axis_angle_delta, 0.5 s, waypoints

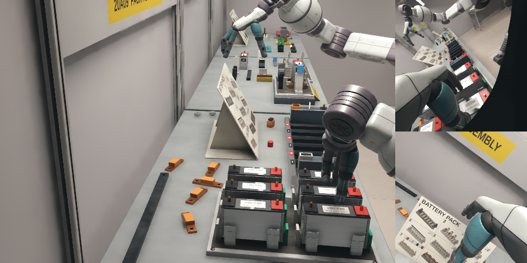R 776 -308 334, -1 0 -100, 100 0 -1, 119, tips 21 -14 152, 30 130 154, 6 130 155. L 570 433 163, 2 0 -100, 2 100 0, 65, tips 22 -17 153, 30 -102 155, 6 -102 154. Base. Camera 814 1405 660, 8 -93 -35, -100 -8 0

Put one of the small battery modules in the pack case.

right position: 0.4 -0.3 0.1; rotation: -0.37 -0.92 -0.11 0.7; thumb: 0.0 0.0 0.0; index: 0.0 0.0 0.0
left position: -0.5 0.2 -0.5; rotation: 0.11 0.33 -0.94 2.6; gripper: 6.4; thumb: 0.0 0.1 0.0; index: 0.0 0.1 0.0; middle: 0.0 0.2 0.0
